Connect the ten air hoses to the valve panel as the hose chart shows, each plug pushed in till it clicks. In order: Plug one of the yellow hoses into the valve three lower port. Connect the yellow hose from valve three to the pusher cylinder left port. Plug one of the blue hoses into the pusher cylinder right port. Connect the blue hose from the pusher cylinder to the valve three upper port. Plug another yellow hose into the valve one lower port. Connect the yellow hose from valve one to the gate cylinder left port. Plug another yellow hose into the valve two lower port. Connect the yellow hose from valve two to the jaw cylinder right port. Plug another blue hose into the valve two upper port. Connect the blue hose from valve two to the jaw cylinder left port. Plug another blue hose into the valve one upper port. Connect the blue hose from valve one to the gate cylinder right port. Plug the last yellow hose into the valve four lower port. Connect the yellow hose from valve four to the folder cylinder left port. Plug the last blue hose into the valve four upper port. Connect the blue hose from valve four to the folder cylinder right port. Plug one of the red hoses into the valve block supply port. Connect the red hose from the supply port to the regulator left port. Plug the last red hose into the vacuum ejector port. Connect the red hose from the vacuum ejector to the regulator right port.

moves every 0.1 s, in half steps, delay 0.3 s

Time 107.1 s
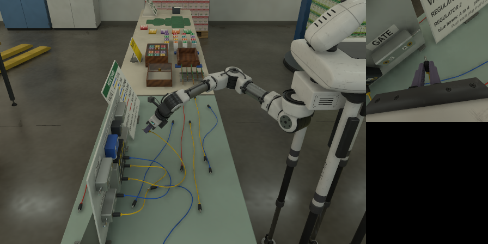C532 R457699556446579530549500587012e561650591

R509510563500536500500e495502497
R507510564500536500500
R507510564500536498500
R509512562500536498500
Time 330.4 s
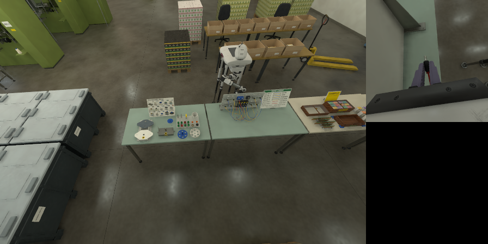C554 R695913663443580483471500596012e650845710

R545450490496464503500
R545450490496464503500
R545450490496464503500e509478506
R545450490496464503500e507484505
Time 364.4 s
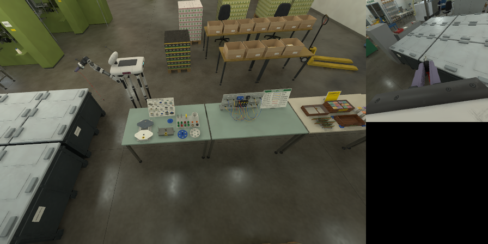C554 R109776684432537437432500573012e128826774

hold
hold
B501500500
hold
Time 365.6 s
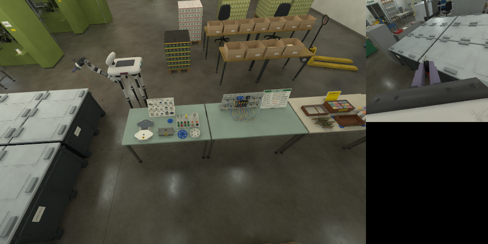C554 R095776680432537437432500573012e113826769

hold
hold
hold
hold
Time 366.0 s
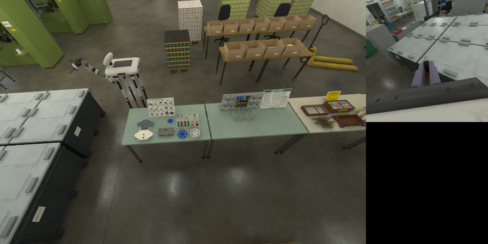C554 R092776679432537437432500573012e111826768

hold
R499500504
R492500522500506500500
R484500546500512500500
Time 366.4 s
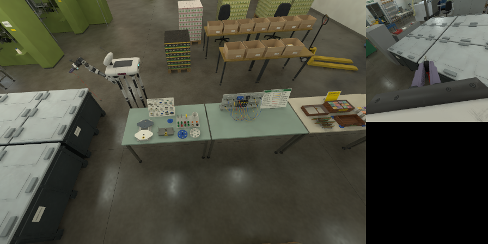C554 R092776679432537437432500573012e111826768

R475500572502518498500
R468500589502522498500
R465500598502524498500
R465500598504526497500e515498558
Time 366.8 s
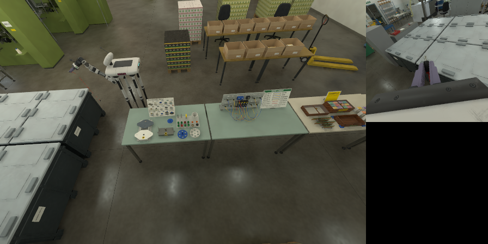C554 R089776686428537441436500577012e111827773

R465500598504526497500
R466500600502526498500
R466500600502526498500
R465500598502526498500
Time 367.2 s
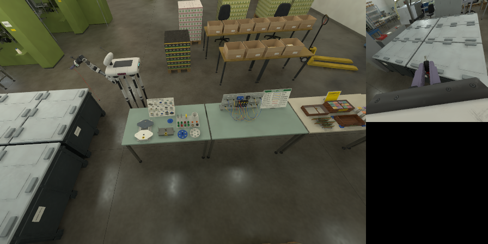C554 R082776707420540456452500587012e113827785

R465500598502526498500
R465500598501526496500e519504545
R467500598499526496500e521502545
R469500595500524498500e520504541
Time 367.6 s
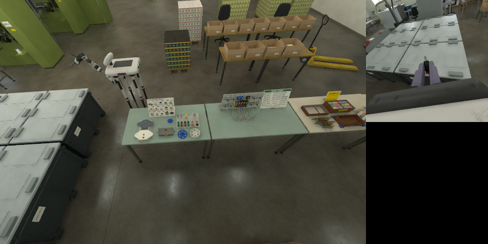C554 R074776728413541472469500595012e115829795

R474500578502520498500
R480502557502516498500
R489500528
R498500509
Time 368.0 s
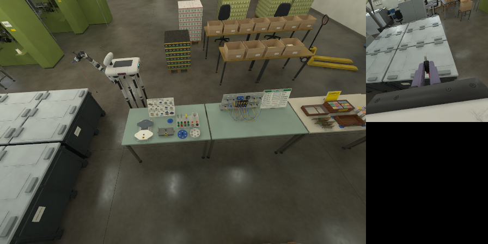C554 R067776749411543488487500599012e120829803

hold
R500500500
hold
B502500503
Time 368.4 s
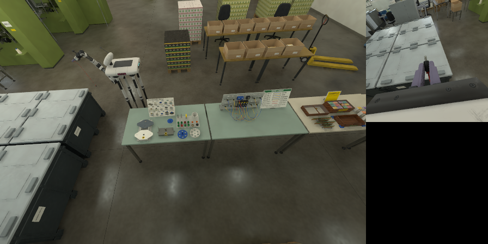C554 R065776755411544493492500600012e120829805

B506500508
B512500515
B518501521
B523501528
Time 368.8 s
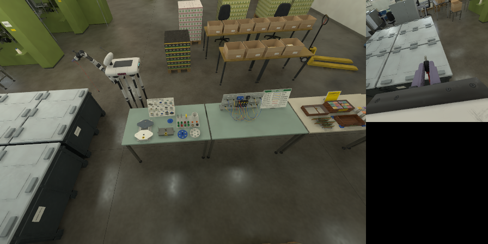C554 R065776754411544492491500600012e119829803

B528501534
B532501539
B537502544
B541502550
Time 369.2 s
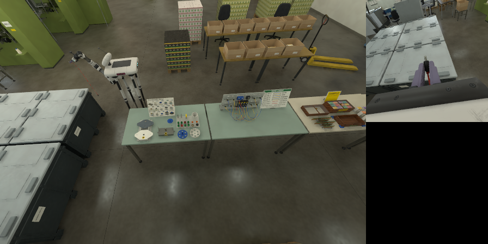C554 R058776740411544486484500599012e107829792

B545503555
B549503560
B552504564
B555504568
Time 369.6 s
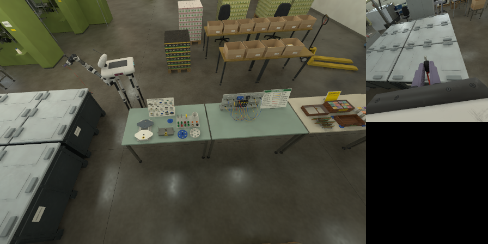C554 R047776711414544473470500596012e087829768

B558505571
B561505574
B563505576
B564505579
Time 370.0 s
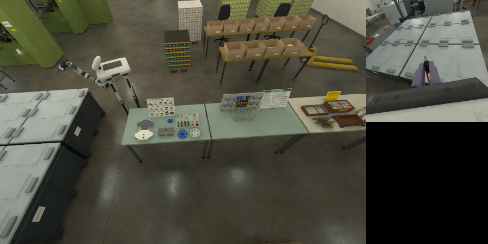C554 R039776669421544457452500588012e067829732

B565506580
B566506581
B567506582
B567505582
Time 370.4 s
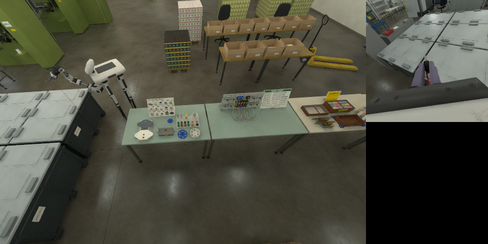C554 R041776618434544440433500574012e053829685

B566505581
B565506580
B564506578
B563505576
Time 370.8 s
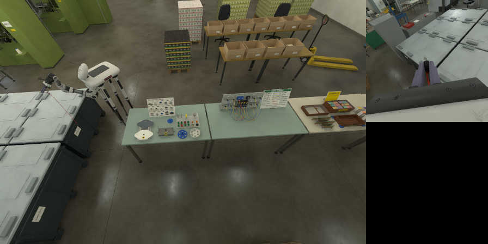C554 R056776567451544425417500555012e051829635

B561504574
B558504571
B555504568
B552504564
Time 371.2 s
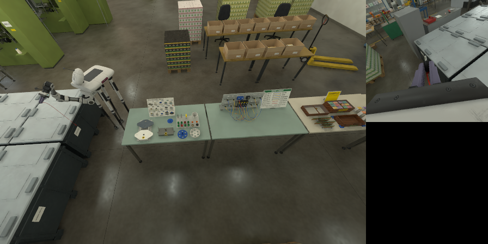C554 R082776522470544416406500534012e061829588

B549504560
B545503555
B541502550
B537502545
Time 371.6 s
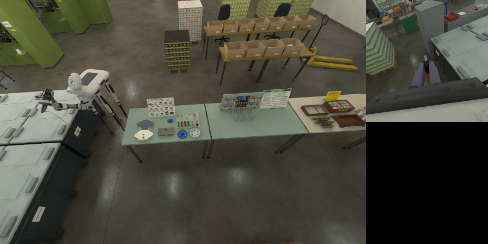C554 R115776487489544411401500512012e077829551

B532501539
B527501533
B522501527
B517501521
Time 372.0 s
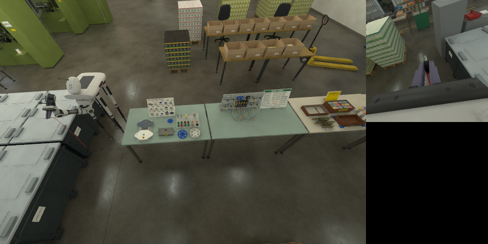C554 R137776471501544410400500499012e093829527

B512500515
B507500509
B504500503
B508500500
